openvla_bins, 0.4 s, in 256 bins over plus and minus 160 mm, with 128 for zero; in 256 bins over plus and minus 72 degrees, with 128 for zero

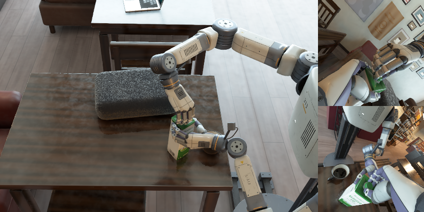R 89 39 1286, -2 68 73, 65 57 -50, 16, tips 20 33 124, 20 67 126, 4 61 125, -13 57 121, -28 60 109. L 89 64 1311, -50 -58 64, 87 -35 35, 60, tips 14 -9 125, 21 -84 126, 4 -83 124, -13 -84 121, -27 -82 109. Camera 1209, 2 -68 -74

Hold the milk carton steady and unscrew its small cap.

127 129 128 129 117 116 0 128 128 128 128 128 128 128 128 128 128 128 128 128 128 128 128 128 128 128 128 128 119 128 128 128 128 128 128 128 128 128 128 128 128 128 128 128
